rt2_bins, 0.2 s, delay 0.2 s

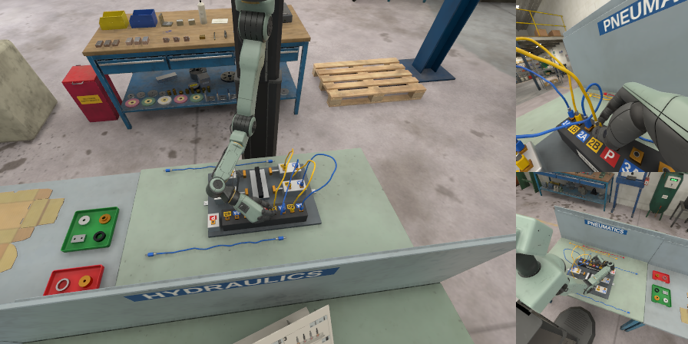R 612 92 110, -30 71 -64, 86 50 15, 0, tips 22 43 148, 22 69 150, 8 54 76, -14 52 67. Base. Camera 1132 63 1033, -62 -4 -79, -5 100 -1

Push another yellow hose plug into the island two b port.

0 128 128 128 128 128 128 255 128 128 128 128 128 128 128 128 128 128 128 128 128 128 128
